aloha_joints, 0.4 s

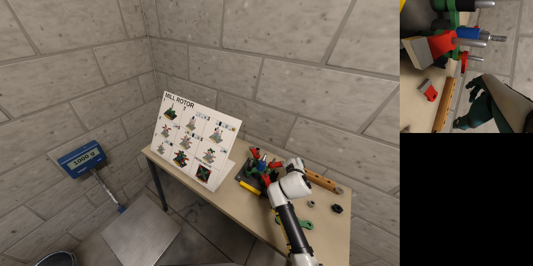R joints 0 19 101 -27 -56 -14, 465 -461 112, 13 -81 -57, 99 15 0, 58, tips 15 2 126, 19 94 127, 5 55 108, -10 41 66, -22 39 60. Torso joints 434. Base. Camera 76 -8 696, 76 -3 -65, -4 -100 0
[0.003, 0.339, 1.769, -0.471, -0.975, -0.244, 0.61, 0.015, 0.002, 0.126, 0.019, 0.094, 0.127, 0.005, 0.055, 0.108, -0.010, 0.041, 0.066, -0.022, 0.039, 0.060, 0.434, 0.000, 0.000, 0.000]

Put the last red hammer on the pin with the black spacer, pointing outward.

[0.003, 0.339, 1.769, -0.471, -0.975, -0.244, 1.00, 0.015, -0.012, 0.123, 0.024, 0.106, 0.124, 0.006, 0.106, 0.125, -0.010, 0.041, 0.066, -0.021, 0.039, 0.059, 0.434, 0.000, 0.000, -0.001]
